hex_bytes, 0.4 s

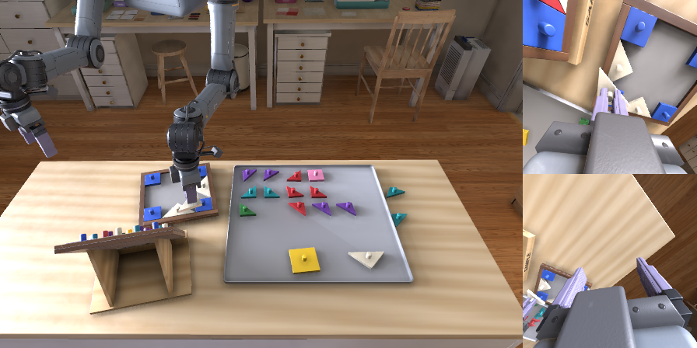R -622 579 734, 0 100 0, -81 0 59, 94. L -209 708 653, -7 100 -2, -36 0 93, 12. Camera 788, -1 69 72, 100 1 0

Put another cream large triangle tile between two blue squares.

800801800800800800000A98AC784B8537F54A7FFF
